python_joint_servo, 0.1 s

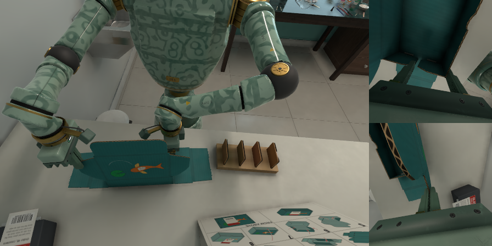R joints 72 16 -45 67 97 -128 -27, 613 -153 178, 12 10 -99, 95 28 15, 2. L joints 92 21 -109 98 102 -83 34, 453 70 63, 7 1 -100, -94 -33 -7, 75. Torso joints 346. Base. Camera 759 158 682, -57 -8 -82, -21 98 5
right.servo_j([1.254, 0.280, -0.785, 1.173, 1.700, -2.232, -0.474])
right.gripper.move(0.002)
left.servo_j([1.608, 0.362, -1.909, 1.709, 1.788, -1.446, 0.590])
left.gripper.move(0.075)
torso.move(0.346)
base.move(0.000, 0.000, 0.000)

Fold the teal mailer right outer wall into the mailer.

right.servo_j([1.273, 0.240, -0.779, 1.098, 1.675, -2.227, -0.762])
right.gripper.move(0.000)
left.servo_j([1.594, 0.361, -1.907, 1.690, 1.796, -1.439, 0.567])
left.gripper.move(0.074)
